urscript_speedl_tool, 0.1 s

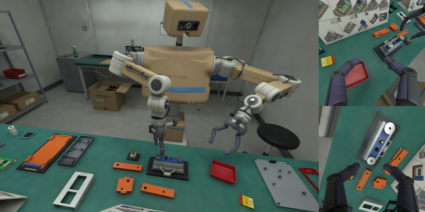R 11 509 475, 3 100 -4, 30 -5 -95, 58, tips 0 -37 146, 0 37 147. L 276 469 457, -60 70 -38, -71 -26 66, 58, tips 0 38 146, 0 -37 147. Base. Camera 641, 1 51 86, 100 -3 0

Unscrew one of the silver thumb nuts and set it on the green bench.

speedl(in_tool([-0.001, 0.003, 0.019, 0.09, -0.05, 0.43]), a=5) # right
rq_move(138) # right
set_thumb([0.000, 0.000, 0.000]) # right
set_index([0.000, 0.000, 0.000]) # right
speedl(in_tool([0.000, 0.000, 0.000, 0.00, 0.00, 0.00]), a=5) # left
rq_move(138) # left
set_thumb([0.000, 0.000, 0.000]) # left
set_index([0.000, 0.000, 0.000]) # left
set_base([0.000, 0.000, 0.00])
